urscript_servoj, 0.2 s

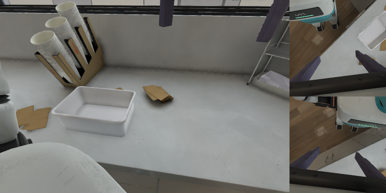R joints 160 32 -105 96 -29 108 -114, 273 -135 357, 0 0 -100, 0 100 0, 128. L joints 163 23 -122 79 152 -109 47, 341 151 387, 0 0 -100, 0 100 0, 128. Torso joints 338. Base. Head 45 36. Camera 132 62 413, 57 57 -58, 71 -71 0
servoj([2.7848, 0.5517, -1.8308, 1.6676, -0.5091, 1.8817, -1.9899]) # right
rq_move(0) # right
servoj([2.8450, 0.4043, -2.1269, 1.3735, 2.6471, -1.9111, 0.8198]) # left
rq_move(0) # left
set_torso([0.338])
set_base([0.000, 0.000, 0.0000])
set_head([0.7858, 0.6240])

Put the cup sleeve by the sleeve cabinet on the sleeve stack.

servoj([2.7846, 0.5506, -1.8308, 1.6668, -0.5091, 1.8816, -1.9899]) # right
servoj([2.7947, 0.4733, -2.0554, 1.3799, 2.5710, -1.9552, 0.8317]) # left
rq_move(80) # left
set_base([0.000, 0.000, 0.0001])
